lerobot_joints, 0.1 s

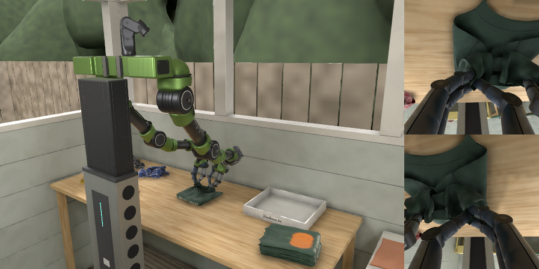R joints -9 35 42 50 -95 110, 537 -37 877, -51 11 -85, -7 -99 -8, 0, tips 0 -10 144, 12 3 147, -12 2 146. L joints -5 35 43 49 -100 106, 537 82 876, -52 -9 -85, 4 -100 9, 0, tips 0 11 145, 12 -3 147, -12 -2 146. Torso joints 717. Base. Camera -896 -1204 1659, 73 63 -25, 65 -76 -2
{"right_j1.pos": -9.0, "right_j2.pos": 35.3, "right_j3.pos": 41.7, "right_j4.pos": 50.3, "right_j5.pos": -95.4, "right_j6.pos": 109.6, "right_grip.pos": 0, "right_thumb_x.pos": 0.0, "right_thumb_y.pos": -10.0, "right_thumb_z.pos": 143.8, "right_index_x.pos": 11.5, "right_index_y.pos": 3.0, "right_index_z.pos": 146.6, "right_middle_x.pos": -11.5, "right_middle_y.pos": 2.1, "right_middle_z.pos": 145.8, "left_j1.pos": -4.8, "left_j2.pos": 34.7, "left_j3.pos": 42.6, "left_j4.pos": 48.7, "left_j5.pos": -99.7, "left_j6.pos": 106.2, "left_grip.pos": 0, "left_thumb_x.pos": 0.0, "left_thumb_y.pos": 10.8, "left_thumb_z.pos": 144.6, "left_index_x.pos": 11.5, "left_index_y.pos": -2.9, "left_index_z.pos": 146.7, "left_middle_x.pos": -11.5, "left_middle_y.pos": -2.2, "left_middle_z.pos": 146.3, "t1.pos": 716.6, "forward.pos": 0.0, "left.pos": 0.0, "turn_left.pos": 0.0}

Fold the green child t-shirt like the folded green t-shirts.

{"right_j1.pos": -8.8, "right_j2.pos": 41.7, "right_j3.pos": 26.4, "right_j4.pos": 50.3, "right_j5.pos": -90.8, "right_j6.pos": 103.9, "right_grip.pos": 0, "right_thumb_x.pos": 0.0, "right_thumb_y.pos": 9.5, "right_thumb_z.pos": 133.4, "right_index_x.pos": 11.5, "right_index_y.pos": -14.2, "right_index_z.pos": 137.3, "right_middle_x.pos": -11.5, "right_middle_y.pos": -13.3, "right_middle_z.pos": 137.4, "left_j1.pos": -4.7, "left_j2.pos": 41.5, "left_j3.pos": 26.5, "left_j4.pos": 48.1, "left_j5.pos": -94.7, "left_j6.pos": 100.4, "left_grip.pos": 0, "left_thumb_x.pos": 0.0, "left_thumb_y.pos": -10.9, "left_thumb_z.pos": 133.2, "left_index_x.pos": 11.5, "left_index_y.pos": 15.1, "left_index_z.pos": 137.2, "left_middle_x.pos": -11.5, "left_middle_y.pos": 14.8, "left_middle_z.pos": 137.1, "t1.pos": 716.5, "forward.pos": 0.0, "left.pos": 0.0, "turn_left.pos": 0.0}
